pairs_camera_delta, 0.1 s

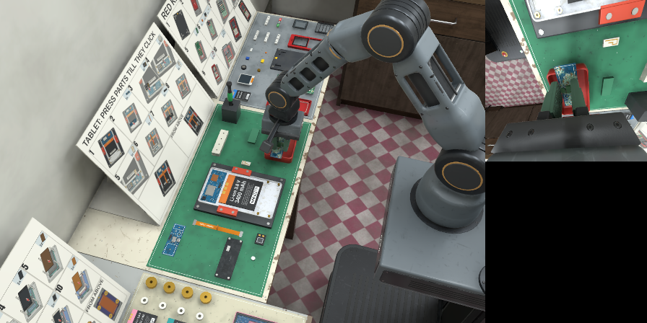R 100 -49 1366, 1 61 80, -97 -20 17, 18. Base. Camera 1121, -1 -60 -80

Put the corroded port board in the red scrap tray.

position x=+6 y=-26 z=+19 rotation rx=+0.0 ry=-0.1 rz=-0.3 grip=-6 | base forward=+0 left=+0 turn_left=+0.0
